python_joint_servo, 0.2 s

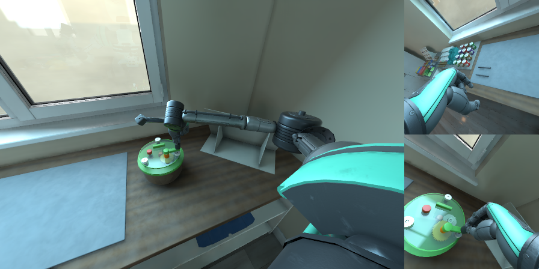R joints 68 53 -71 108 37 -88 81, 537 -238 214, 4 -3 -100, 87 -49 5, 0, tips 15 44 124, 24 50 125, 6 50 125, -10 42 59, -22 41 54. L joints 10 57 26 128 47 -110 40, 389 428 352, 0 -1 -100, -86 -51 1, 21, tips 15 -22 125, 15 -72 125, 7 -43 75, -10 -40 66, -22 -39 60. Torso joints 322. Base. Head -35 35. Camera 96 -50 612, 64 -47 -61, -57 -82 3
right.servo_j([1.191, 0.923, -1.232, 1.893, 0.639, -1.542, 1.416])
right.gripper.move(0.000)
right.move_thumb(0.015, 0.044, 0.124)
right.move_index(0.024, 0.050, 0.125)
right.move_middle(0.006, 0.050, 0.125)
right.move_ring(-0.010, 0.042, 0.059)
right.move_little(-0.022, 0.041, 0.054)
left.servo_j([0.170, 0.997, 0.455, 2.235, 0.814, -1.916, 0.697])
left.gripper.move(0.021)
left.move_thumb(0.015, -0.022, 0.125)
left.move_index(0.015, -0.072, 0.125)
left.move_middle(0.007, -0.043, 0.075)
left.move_ring(-0.010, -0.040, 0.066)
left.move_little(-0.022, -0.039, 0.060)
torso.move(0.322)
base.move(0.000, 0.000, 0.000)
head.move(-0.605, 0.610)

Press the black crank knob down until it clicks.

right.servo_j([1.181, 0.922, -1.237, 1.888, 0.630, -1.531, 1.420])
right.move_thumb(0.016, 0.056, 0.119)
right.move_index(0.022, 0.045, 0.123)
right.move_middle(0.005, 0.044, 0.122)
right.move_ring(-0.010, 0.042, 0.057)
right.move_little(-0.021, 0.041, 0.053)
left.servo_j([0.174, 0.999, 0.450, 2.232, 0.814, -1.915, 0.699])
left.gripper.move(0.020)
left.move_index(0.015, -0.071, 0.125)
left.move_little(-0.021, -0.039, 0.060)
